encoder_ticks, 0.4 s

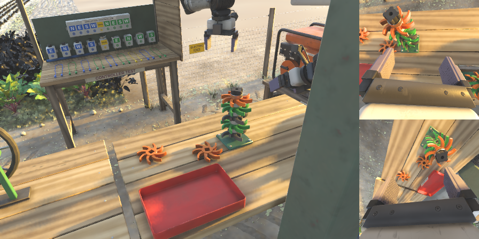R joints 18 69 -26 133 71 -98 50, 343 -351 1205, 0 0 -100, 0 100 0, 94. L joints 54 17 -83 88 101 -59 94, 399 -91 1099, -41 -64 -65, -69 69 -24, 94. Torso joints 614. Base. Camera 1286 -17 1491, -74 -43 -52, -46 88 -7
2251,2835,1749,3565,2852,930,2614,94,2657,2243,1108,3051,3192,1380,3117,94,614,0,0,2048

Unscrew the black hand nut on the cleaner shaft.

2250,2835,1748,3564,2851,930,2614,94,2658,2267,1021,2987,3370,1611,3189,94,614,0,0,2048
